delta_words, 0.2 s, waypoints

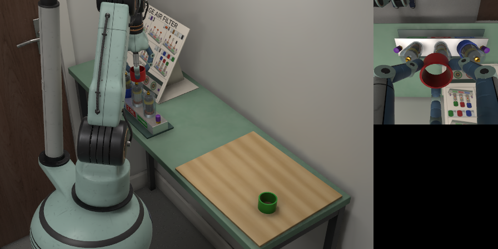R -178 953 1621, 0 100 -2, -7 2 100, 48, tips 0 -31 146, 28 17 146, -28 17 146. Base. Camera 1991, -1 59 81, 100 1 0

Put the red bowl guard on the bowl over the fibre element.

R left 8 down 16 away 12 tipaway 0 close 15t500510497i487492496m512492496 B500500500
